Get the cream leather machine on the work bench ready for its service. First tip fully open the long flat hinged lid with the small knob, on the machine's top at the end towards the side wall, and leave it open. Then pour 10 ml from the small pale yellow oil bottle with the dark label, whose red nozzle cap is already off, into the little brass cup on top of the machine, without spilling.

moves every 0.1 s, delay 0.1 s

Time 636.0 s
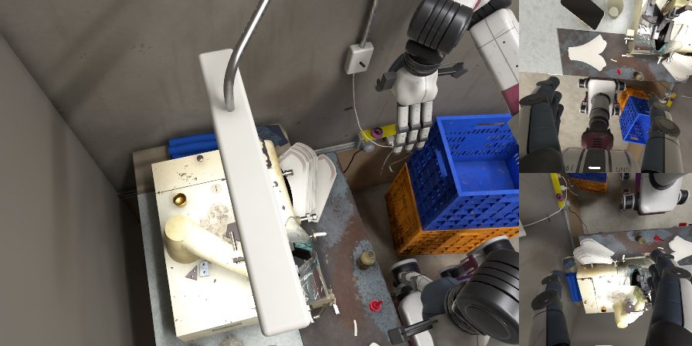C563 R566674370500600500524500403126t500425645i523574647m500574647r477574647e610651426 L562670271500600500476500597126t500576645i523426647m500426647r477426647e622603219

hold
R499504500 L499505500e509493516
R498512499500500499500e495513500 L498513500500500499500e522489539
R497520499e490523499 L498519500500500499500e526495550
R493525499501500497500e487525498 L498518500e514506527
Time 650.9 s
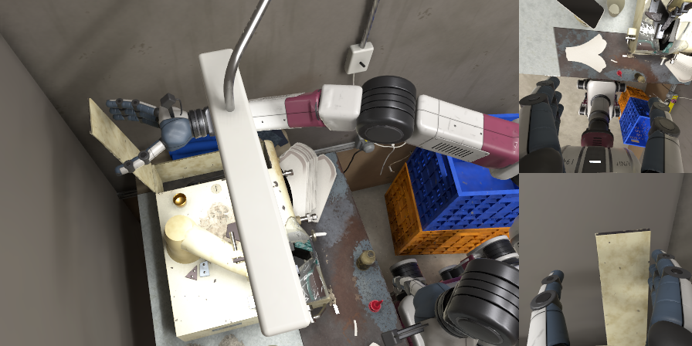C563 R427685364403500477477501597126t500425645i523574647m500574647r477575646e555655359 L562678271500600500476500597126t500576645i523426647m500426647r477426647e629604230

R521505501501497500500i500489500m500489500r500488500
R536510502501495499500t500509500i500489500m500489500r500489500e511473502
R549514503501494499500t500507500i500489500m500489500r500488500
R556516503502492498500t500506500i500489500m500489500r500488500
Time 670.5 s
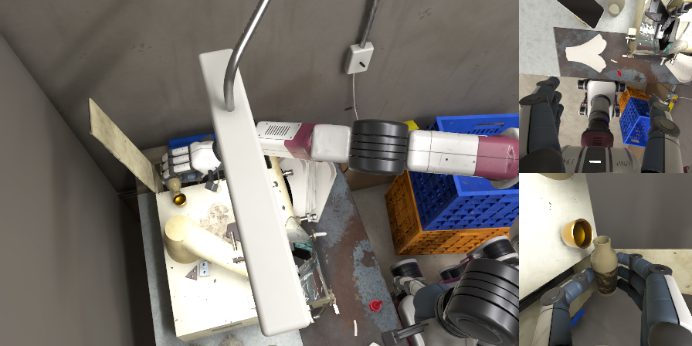C563 R444737369416552484448415494030t500475645i523523646m500523647r477523646e552664346 L562678271500600500476500597126t500576645i523426647m500426647r477426647e628604230

hold
hold
hold
hold
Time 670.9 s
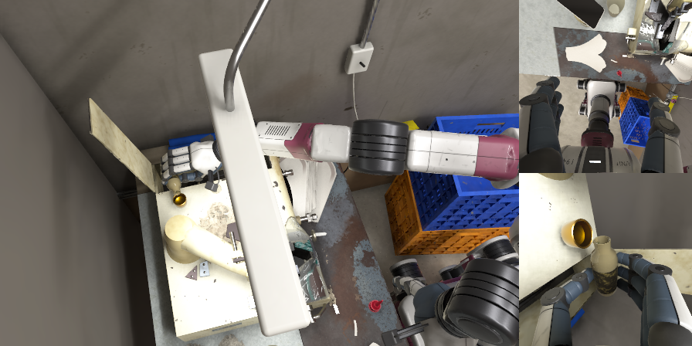C563 R444737369416552484448415494030t500475645i523523646m500523647r477523646e552664346 L562678271500600500476500597126t500576645i523426647m500426647r477426647e628604230

hold
hold
hold
hold
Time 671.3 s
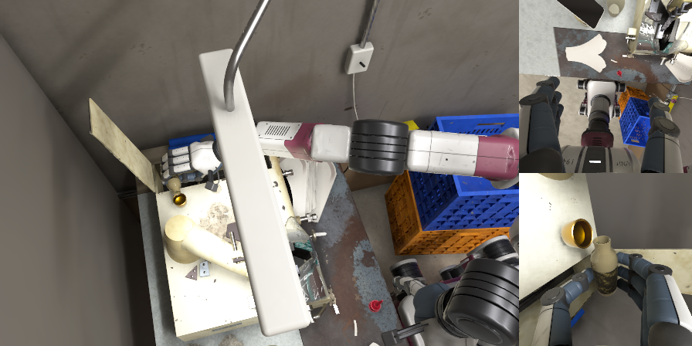C563 R444737369416552484448415494030t500475645i523523646m500523647r477523646e552664346 L562678271500600500476500597126t500576645i523426647m500426647r477426647e628604230

R500499500496500498500
R500498500492500497500
R500497500488500495500
R501497500485499493500
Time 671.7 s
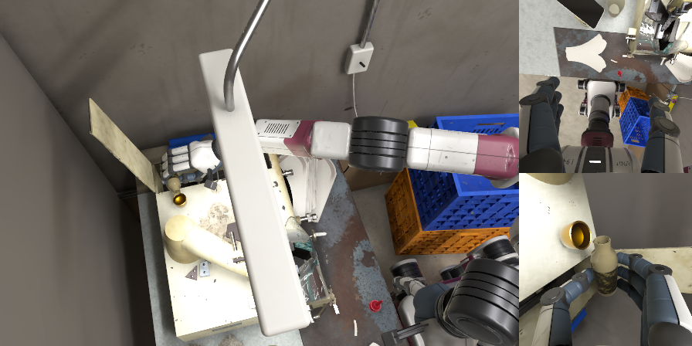C563 R444737369417553481446416499030t500475645i523523646m500523647r477523646e552664348 L562678271500600500476500597126t500576645i523426647m500426647r477426647e628604230

R505496501483499492500
R510495502484499492500
R519490505486499493500
R529487508488498493500
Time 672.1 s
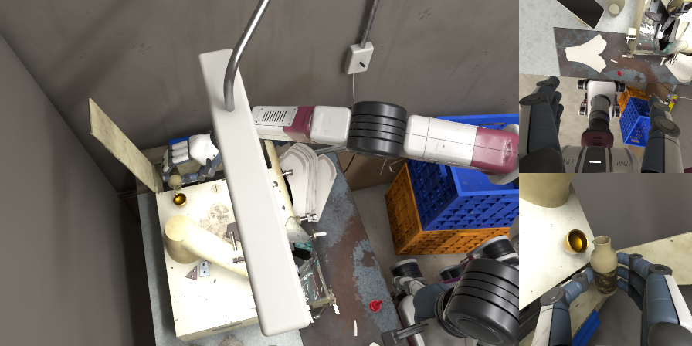C563 R446736368424556468437424517030t500475645i523523646m500523647r477523646e552663355 L562678271500600500476500597126t500576645i523426647m500426647r477426647e628604230

R539484509489497494500e510470509
R545483510490497494500
R548485507491496493500
R550487503491496492500
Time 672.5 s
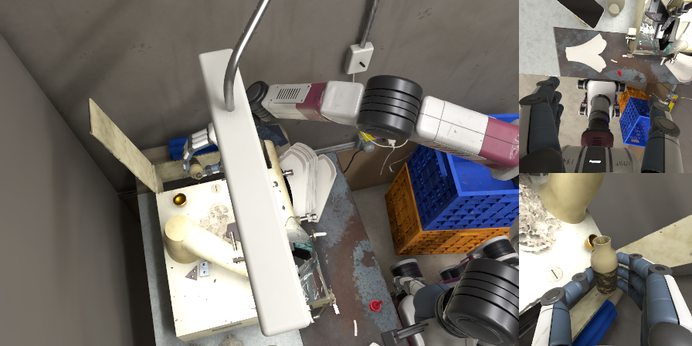C563 R462729372430556457430434527030t500475645i523523646m500523647r477523646e557651360 L562678271500600500476500597126t500576645i523426647m500426647r477426647e628604230

R550491495489495492500e514474507
R550494489488495492500e513479505
R550496486488495491500e512481504
R551498484489495491500e512482504
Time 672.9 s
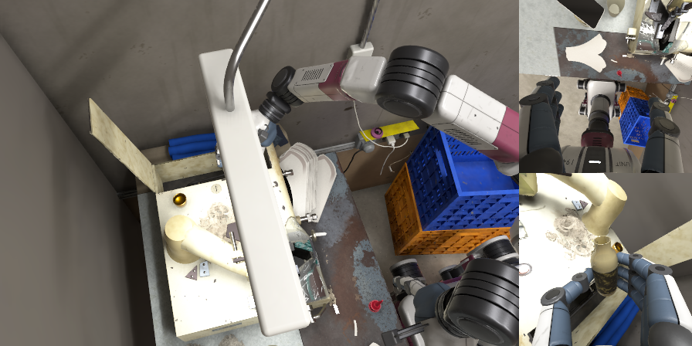C563 R483725370439556444422447532030t500475645i523523646m500523647r477523646e563639363 L562678271500600500476500597126t500576645i523426647m500426647r477426647e628604230

R551497483489494492500e511485506
R552498483488494492500e510488507
R549501482488495492500e509490507
R548503481490496492500e508492506
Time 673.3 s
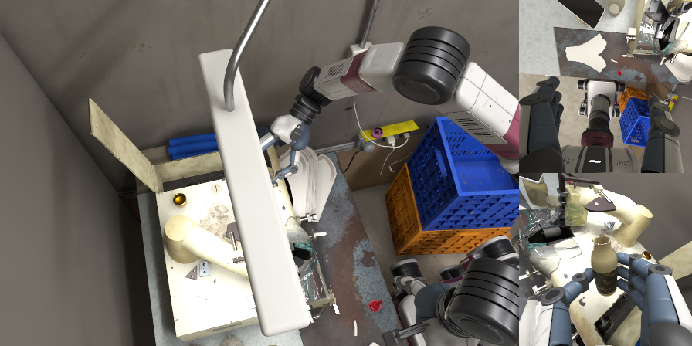C563 R506724363450552431414462534030t500475645i523523646m500523647r477523646e568632365 L562678271500600500476500597126t500576645i523426647m500426647r477426647e628604230

R549506479491496493500e506494504
R548508478492496494500e504496504
R547511477494496495500e502499504
R547512476494496496500e500501504
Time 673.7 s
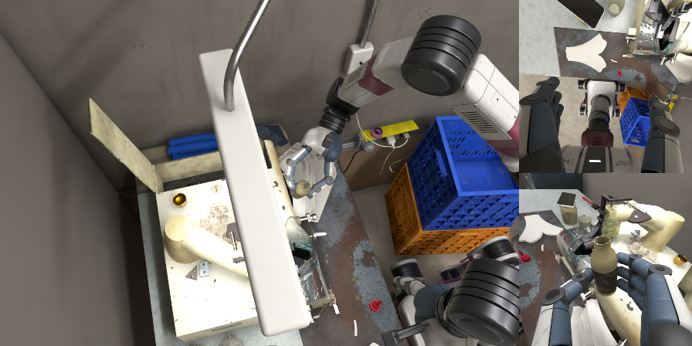C563 R526726354458546422409476534030t500475645i523523646m500523647r477523646e571629368 L562678271500600500476500597126t500576645i523426647m500426647r477426647e628604230

R547513476494497496500e498505506
R546513476494497496500e496508507
R546513476494497496500e494511508
R545515477494497495500e491517509
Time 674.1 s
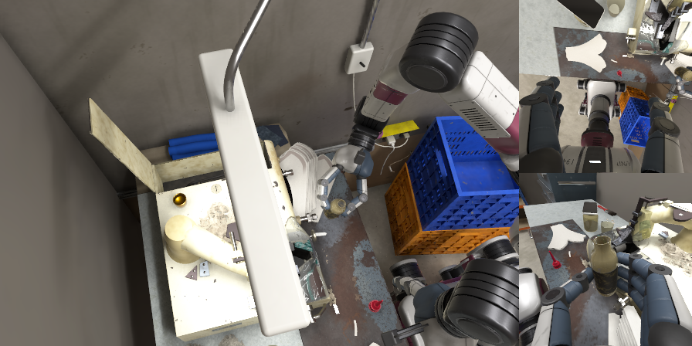C563 R546731344464541416407485532030t500475645i523523646m500523647r477523646e570631370 L562678271500600500476500597126t500576645i523426647m500426647r477426647e628604230

R539519478495497496500
R532523479496497496500
R523529480496498496500
R515535482496498497500e483544513
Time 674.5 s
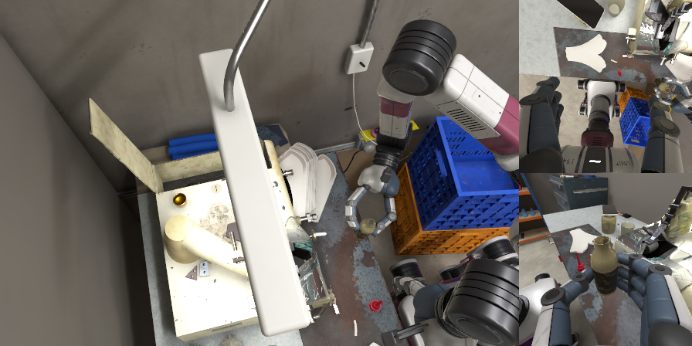C563 R563739334469536412405493530030t500475645i523523646m500523647r477523646e566640375 L562678271500600500476500597126t500576645i523426647m500426647r477426647e628604230

R509538484497498498500e483547507
R506538486498499498500e486546504
R504534489498499498500
R502529493
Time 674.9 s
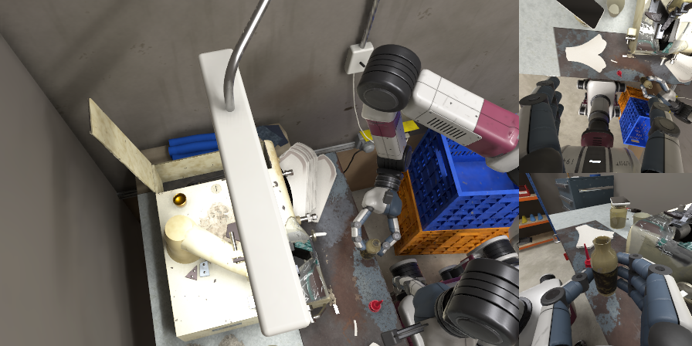C563 R568754326473533410404498528030t500475645i523523646m500523647r477523646e559660379 L562678271500600500476500597126t500576645i523426647m500426647r477426647e628604230

R499523496500500499500
R498518498
R499512499
R499508500500500500500
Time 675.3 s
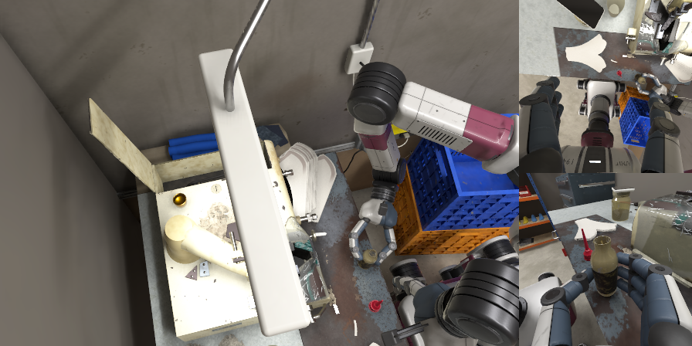C563 R568765324474532409404500528030t500475645i523523646m500523647r477523646e557671381 L562678271500600500476500597126t500576645i523426647m500426647r477426647e628604230

hold
R500501500
hold
hold
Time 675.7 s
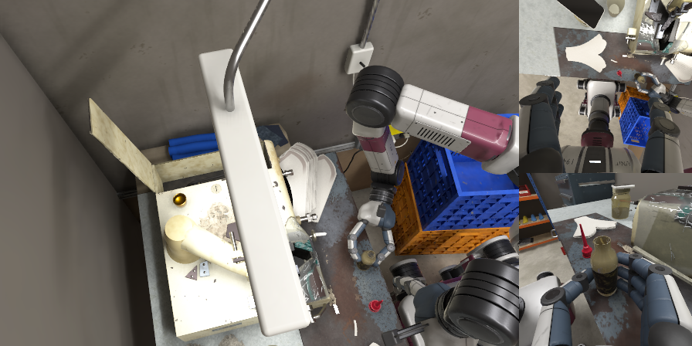C563 R568767324474531409404500528030t500475645i523523646m500523647r477523646e557673381 L562678271500600500476500597126t500576645i523426647m500426647r477426647e628604230

Rt500506498i500497499m500496499r500497499
Rt500499500i500500501m500499500r500499500
Rt500498500i500501500m500501500r500501500
Rt500498500i500503500m500503500r500503500
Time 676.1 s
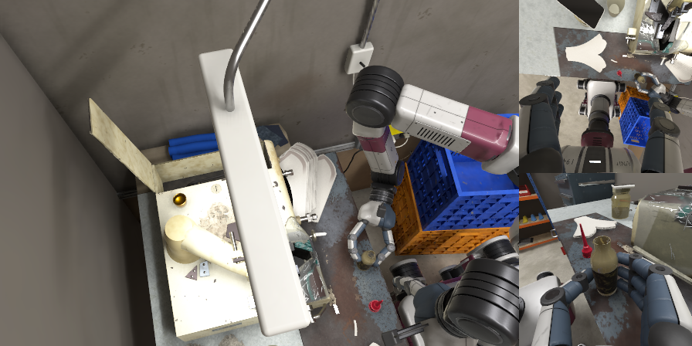C563 R568767324473531409404500528031t500475645i523523646m500524647r477524646e557673381 L562678271500600500476500597126t500576645i523426647m500426647r477426647e628604230

Rt500497500i500504500m500504500r500504500
Rt500492500i500508500m500508500r500508500
Rt500486500i500514500m500513500r500513500
hold
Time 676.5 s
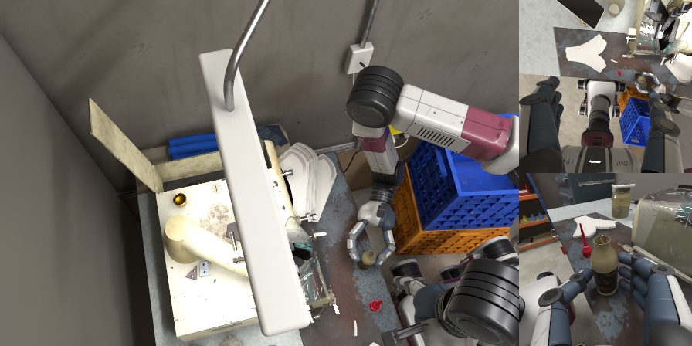C563 R568767324474532409404500528040t500471645i523527646m500528647r477528647e557673381 L562678271500600500476500597126t500576645i523426647m500426647r477426647e628604230

hold
Rt500497499i500503500
hold
hold
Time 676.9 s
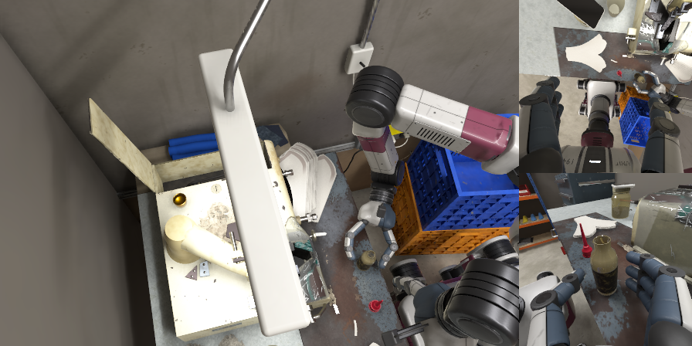C563 R568767324474532409404500528061t500460645i523539646m500539647r477538647e557673381 L562678271500600500476500597126t500576645i523426647m500426647r477426647e628604230

R501500503t500497500i500503500m500503500r500503500
R502498507
R504495514e502495503
R506491522
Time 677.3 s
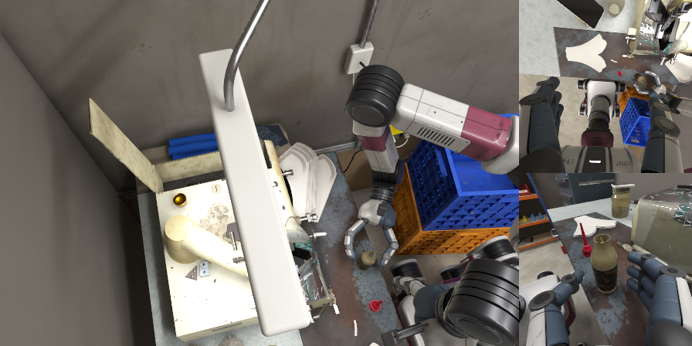C563 R568766326473532409404500528064t500458645i523541646m500541647r477540647e557673381 L562678271500600500476500597126t500576645i523426647m500426647r477426647e628604230

R508485528
R509478531
R509472531e507474505
R509467529
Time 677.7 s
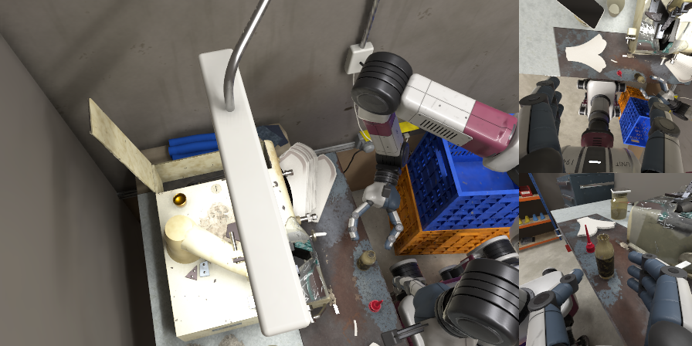C563 R571760337473532409404500528066t500457645i523541646m500541647r477541647e560667386 L562678271500600500476500597126t500576645i523426647m500426647r477426647e628604230

R507470524
R505478517
R503487509
R501495503
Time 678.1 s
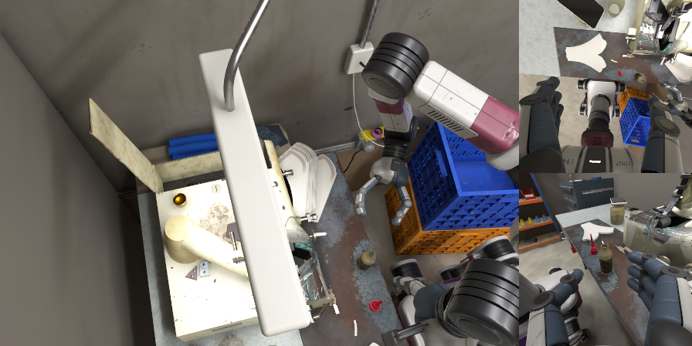C563 R575748347473532409404500528066t500457645i523541646m500541647r477541647e563656386 L562678271500600500476500597126t500576645i523426647m500426647r477426647e628604230

hold
R500500500
hold
hold
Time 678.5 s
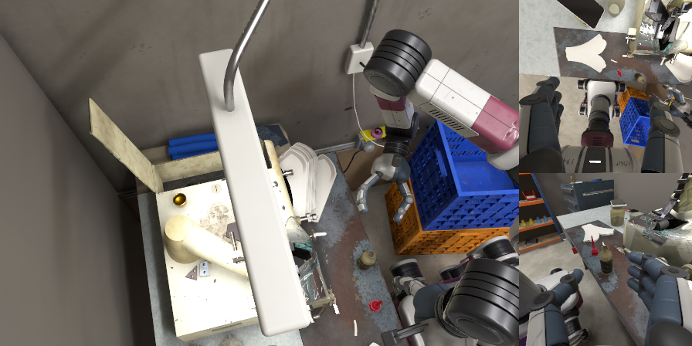C563 R575747348473532409404500528066t500457645i523541646m500541647r477541647e564655386 L562678271500600500476500597126t500576645i523426647m500426647r477426647e628604230

hold
hold
hold
hold
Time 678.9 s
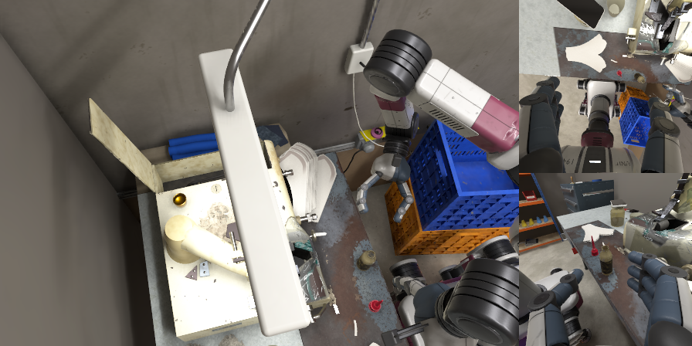C563 R575747348473532409404500528066t500457645i523541646m500541647r477541647e564655386 L562678271500600500476500597126t500576645i523426647m500426647r477426647e628604230

hold
hold
hold
hold
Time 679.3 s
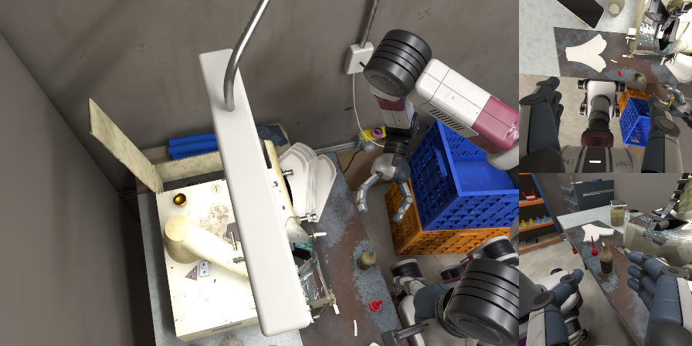C563 R575747348473532409404500528066t500457645i523541646m500541647r477541647e564655386 L562678271500600500476500597126t500576645i523426647m500426647r477426647e628604230

hold
hold
hold
hold
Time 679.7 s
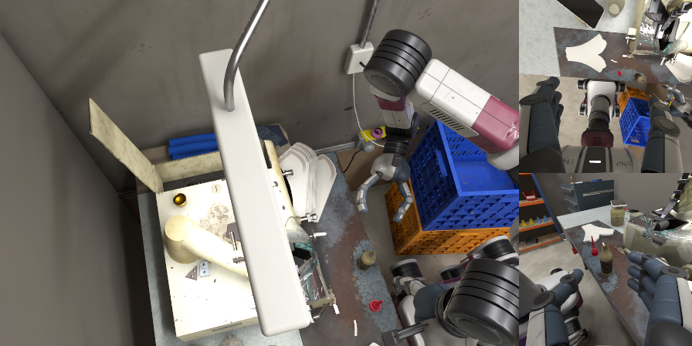C563 R575747348473532409404500528066t500457645i523541646m500541647r477541647e564655386 L562678271500600500476500597126t500576645i523426647m500426647r477426647e628604230

done
